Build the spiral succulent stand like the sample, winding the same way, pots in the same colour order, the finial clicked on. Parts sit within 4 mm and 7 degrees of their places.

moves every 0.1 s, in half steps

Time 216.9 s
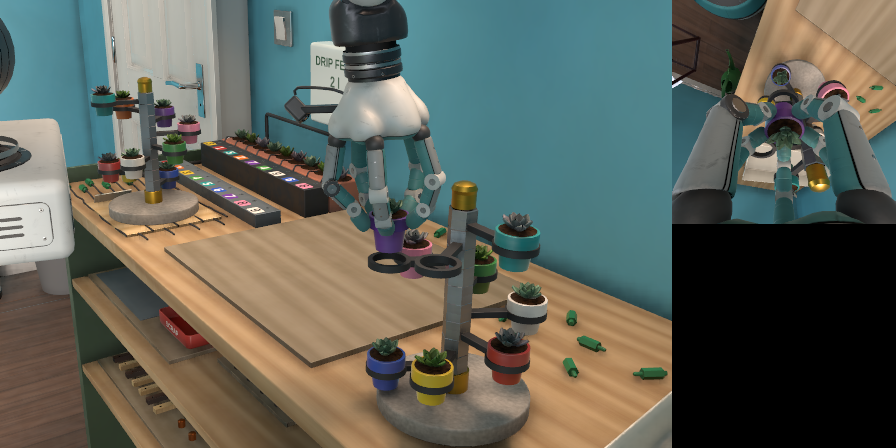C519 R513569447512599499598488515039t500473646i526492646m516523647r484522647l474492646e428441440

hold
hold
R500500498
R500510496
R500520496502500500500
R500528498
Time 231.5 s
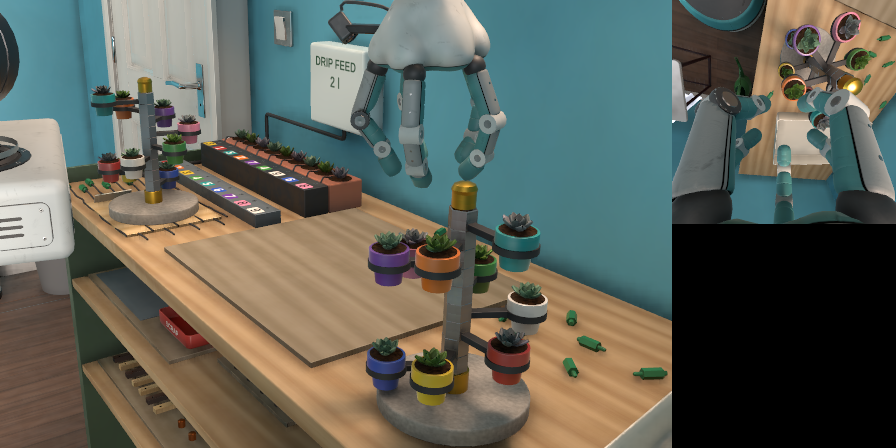C519 R522547424508600505599492493058t500463647i535489647m522530647r478530647l465489647e426440434

hold
hold
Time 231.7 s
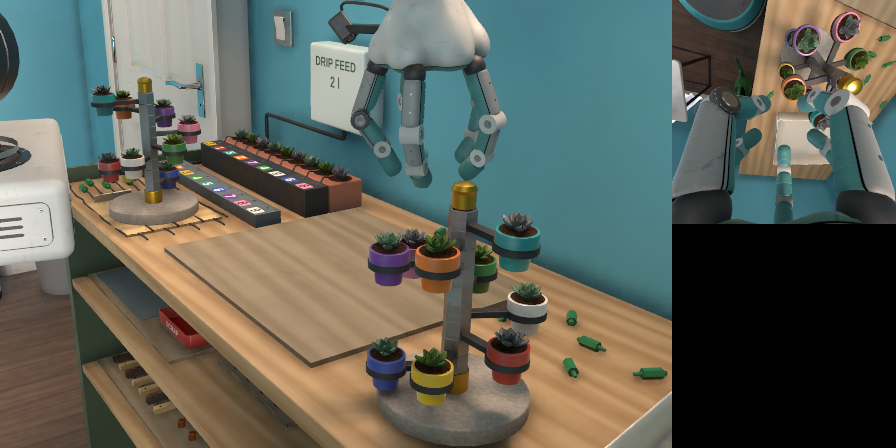C519 R522547424508600505599492493058t500463647i535489647m522530647r478530647l465489647e426440434

done
